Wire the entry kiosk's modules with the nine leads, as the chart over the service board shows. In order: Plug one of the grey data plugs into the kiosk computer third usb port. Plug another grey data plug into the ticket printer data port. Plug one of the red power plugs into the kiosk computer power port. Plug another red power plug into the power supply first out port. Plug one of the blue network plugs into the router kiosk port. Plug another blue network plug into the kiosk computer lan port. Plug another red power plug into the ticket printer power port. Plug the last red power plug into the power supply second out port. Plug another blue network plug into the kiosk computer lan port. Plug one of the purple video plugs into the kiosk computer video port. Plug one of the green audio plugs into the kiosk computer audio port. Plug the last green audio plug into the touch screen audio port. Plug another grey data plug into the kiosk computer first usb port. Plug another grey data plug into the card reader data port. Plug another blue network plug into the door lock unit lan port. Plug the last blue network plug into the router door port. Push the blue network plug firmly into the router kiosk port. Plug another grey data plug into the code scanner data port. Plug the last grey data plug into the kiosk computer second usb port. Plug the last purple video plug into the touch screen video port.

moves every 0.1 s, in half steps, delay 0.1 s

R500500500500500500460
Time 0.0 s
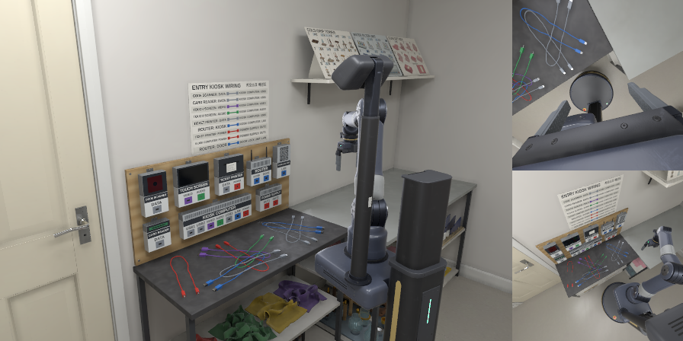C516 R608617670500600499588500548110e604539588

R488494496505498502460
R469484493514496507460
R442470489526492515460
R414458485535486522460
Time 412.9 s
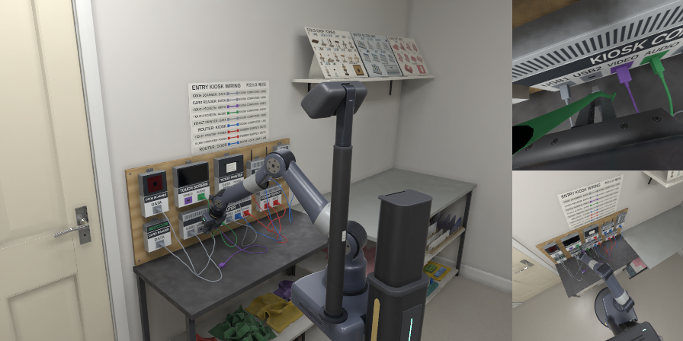C516 R442685644462583540573500569014e522586583

hold
R501498502
R497496503
R494496507502498499500
R492494507
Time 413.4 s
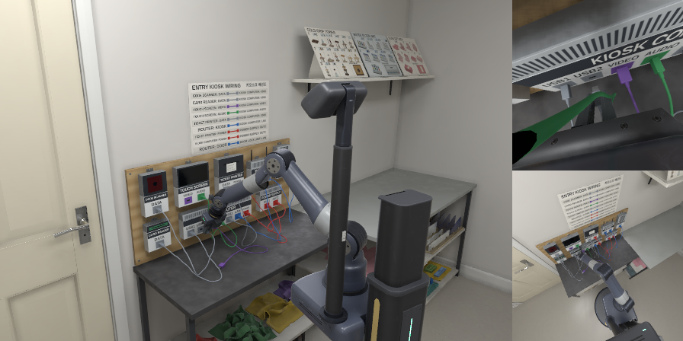C516 R441684645462583540573500569014e521586583

R494494507
R494496507
R494498507
R495498509
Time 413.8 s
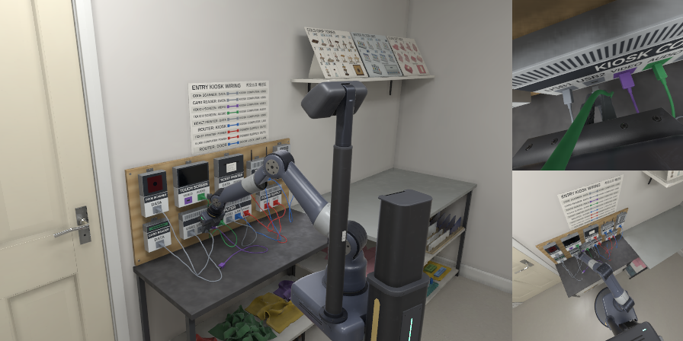C516 R439684646462583540572500569014e520588584

R495498509
R494498507
R494498507
R493494509
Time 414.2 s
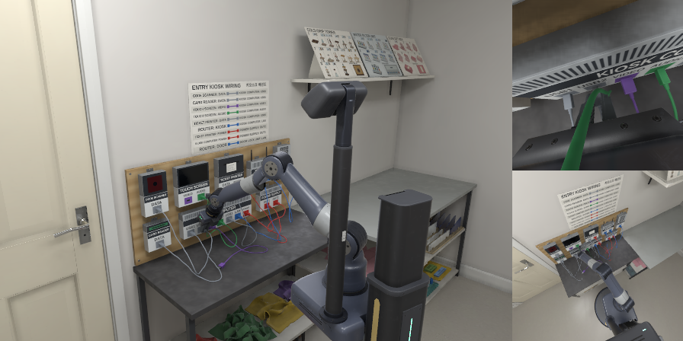C516 R438684648463584540572499569014e519590585

R491494510
R488494513501500502500
R486494514
R483494518
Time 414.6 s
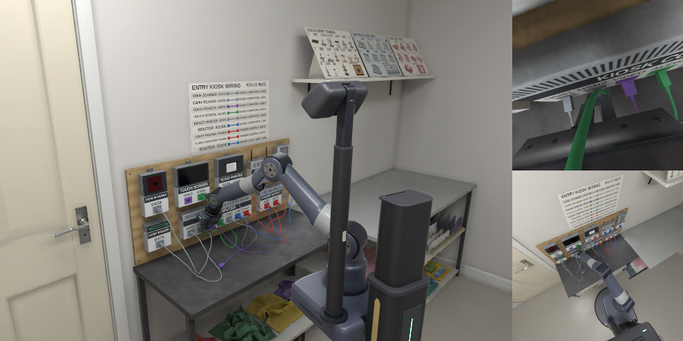C516 R437684649464585539572499569014e518591586

R486494514
R484494515
hold
R501500502500500500500
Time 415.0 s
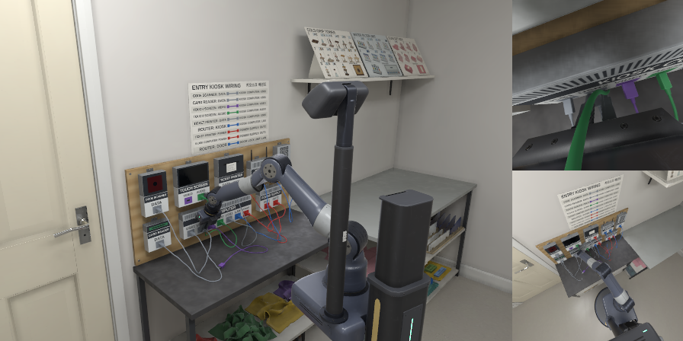C516 R437684649464585538573499569014e518592586

hold
hold
hold
hold
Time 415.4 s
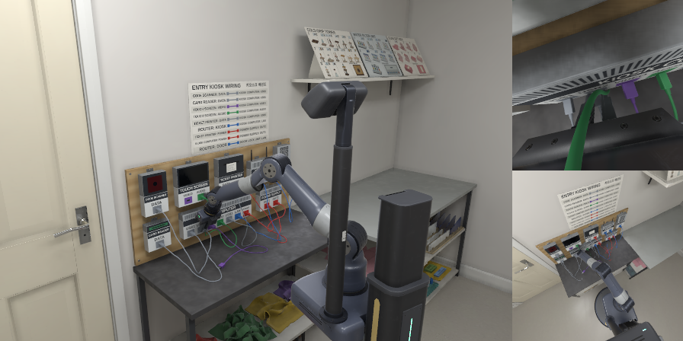C516 R437684649465585538573499569014e518591586

hold
R494500507
R491500510
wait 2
R498500505
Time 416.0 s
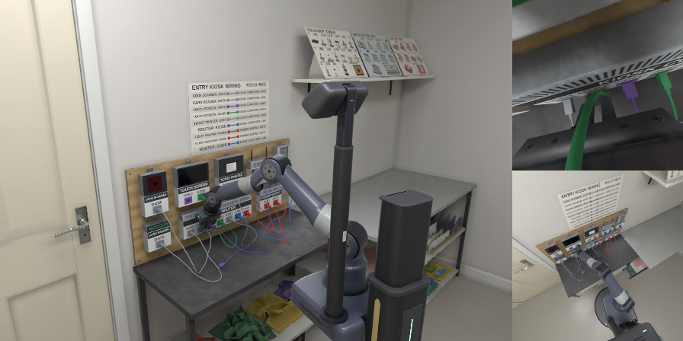C516 R437684649466586538573499569014e518592586

R504502498
R506500498
hold
hold
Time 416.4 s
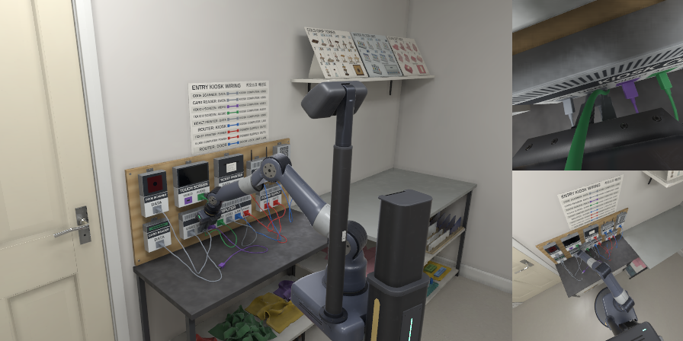C516 R437684649464585539572499569014e518591586

R504500498499500498511
hold
hold
hold
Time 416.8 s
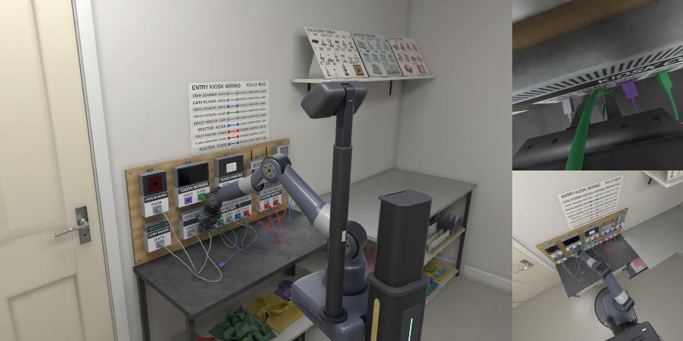C516 R437685649465585539572499569025e518591586

hold
hold
R517490482502500504510
R531480464503498507500
R540462438502492506500
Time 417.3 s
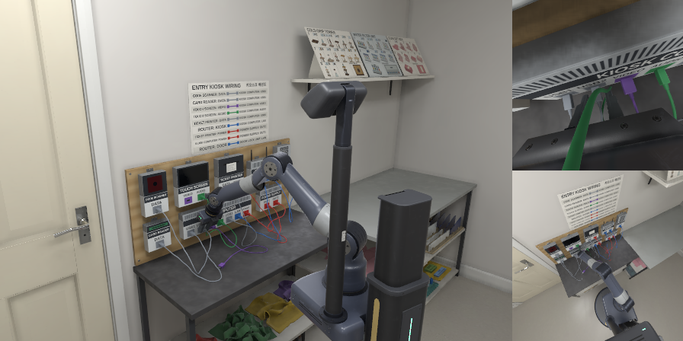C516 R440683645462584539572500569035e521587583

R540450419501482502500
R538448409500468500500
R534456415500456500500
R526478437500450500500
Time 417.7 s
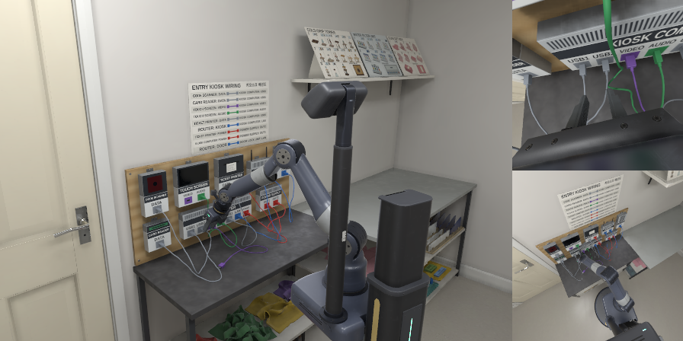C516 R447673627454583531555500583035e532573574

R522498459500448500500
R520510470501446502500
R520510470501442502500
R523510471501442502500
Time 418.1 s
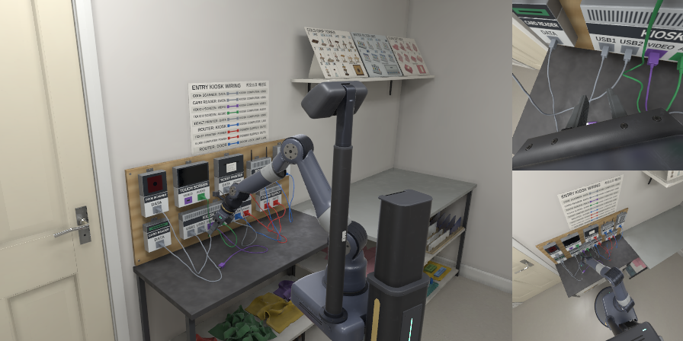C516 R452674619445583510518500598035e537571575

R524510469500442500500
R524510469500442500500
R525512471501442502500
R527512470501442502500
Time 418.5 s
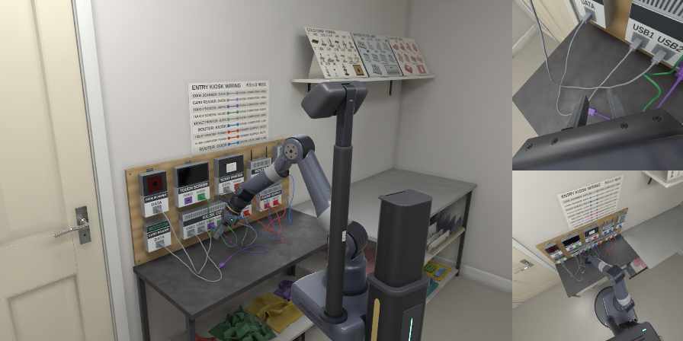C516 R457677613445582486476500597035e538572580

R527514472501442502500
R525522472500442500500
R523536478500442500500
R518552482500444500500
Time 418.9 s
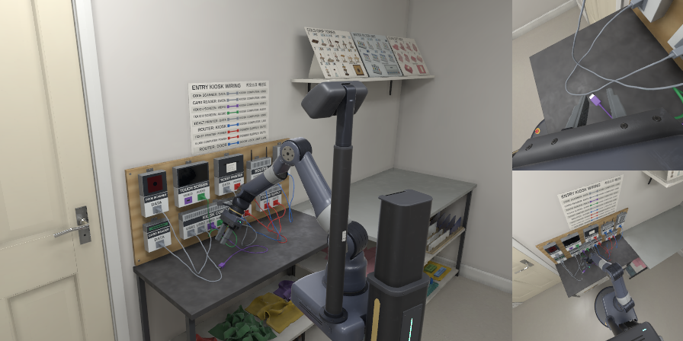C516 R462682607456582464437500577035e535577585

R514564486498446501500
R510562492498456501500
R506548498500470500500
R504526498501484502500
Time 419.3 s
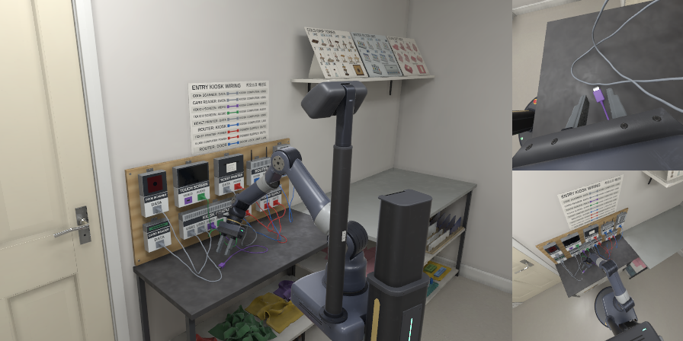C516 R463694605470582451415500553035e527588592

hold
hold
hold
hold
R500508496501496497500
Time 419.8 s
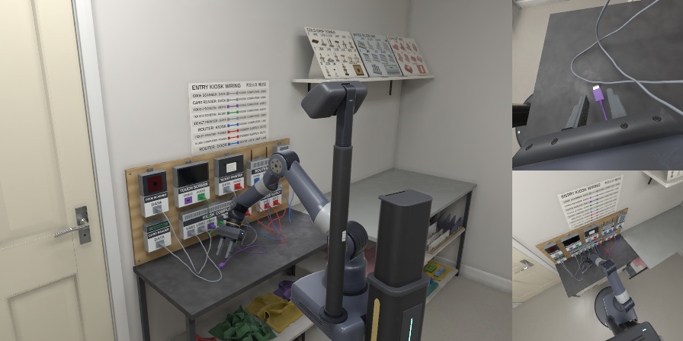C516 R464696605470581450414500551035e526589593

R499516492503492497500
R498520490502490499500
R501518491500490500500
R502510495
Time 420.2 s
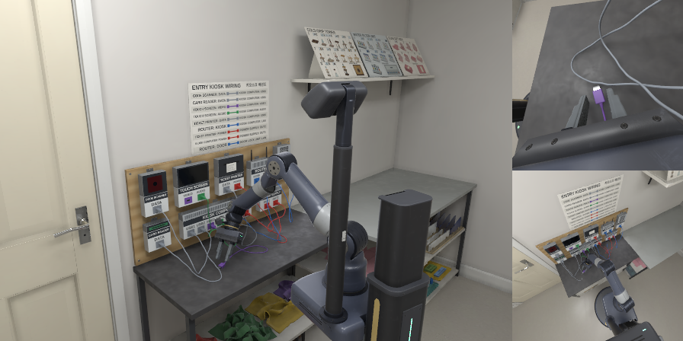C516 R463700603475582449411500545035e523592593

R501502497
hold
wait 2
R502500499
R502506499
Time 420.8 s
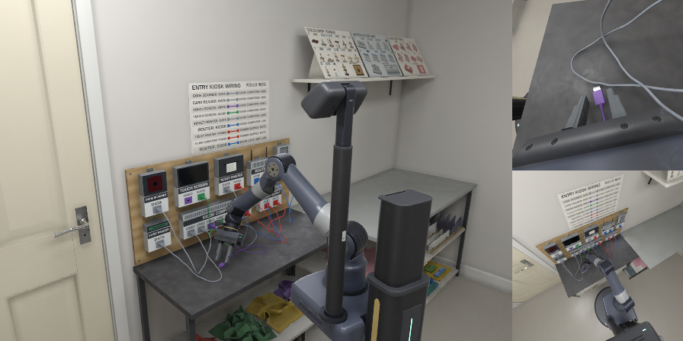C516 R463700603475582449410501544035e523592593

R502510499501500502500
R502510499
R503508497
R503508497
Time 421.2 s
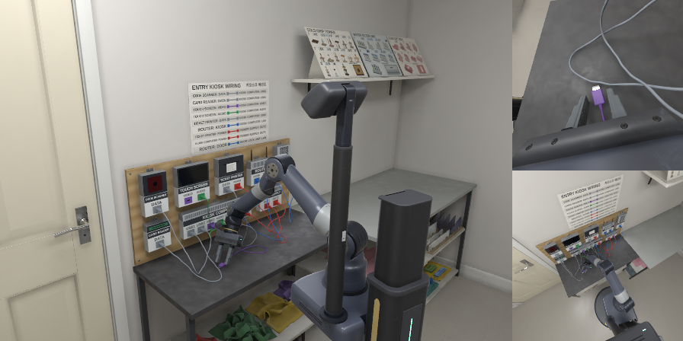C516 R463703603475582449410500544035e522594594

R501508497
hold
R502500499
hold
